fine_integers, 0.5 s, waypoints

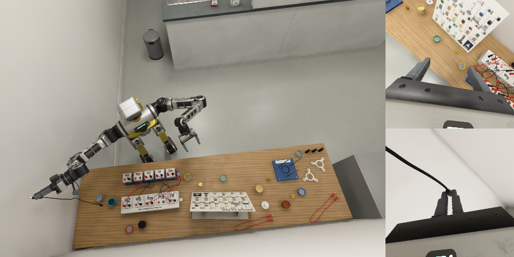R 368 -580 1493, 11 -96 27, 76 25 60, 11. L 470 220 1119, 64 -1 -77, -1 -100 0, 90. Base. Camera 907 4 2467, -37 20 -91, 56 82 -5
36767,-57963,149289,11634,6484,-6755,1091,47024,22007,111851,29491,-116,10724,9033,0,0,0

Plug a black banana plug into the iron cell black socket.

42125,-39505,154897,7720,6421,-4828,0,47036,22008,111838,29482,-116,10725,9033,-2,-1,-5
